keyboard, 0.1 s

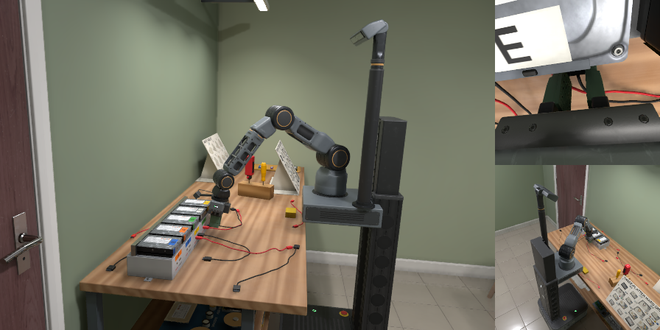R -116 550 1470, -17 99 1, 14 1 99, 20. Base. Camera 598, 1 20 98, 100 -3 0

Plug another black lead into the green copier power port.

> a3 x20
